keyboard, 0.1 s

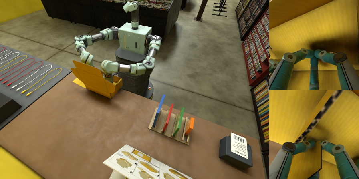R -349 752 692, -6 99 -14, 89 -1 -46, 0, tips 0 -7 144, 2 9 144, -5 4 146. L -227 743 662, -23 97 11, 93 26 -25, 0, tips 0 9 145, 7 -4 144, -7 -4 144. Base. Camera 768, 0 76 65, 100 0 0

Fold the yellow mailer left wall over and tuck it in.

R> a3 r6 w3 thumb 0 -5 2 index 5 4 3 middle -6 4 3 L> f5 s1 x1 thumb 0 3 2 index 4 -3 3 middle -4 -2 3
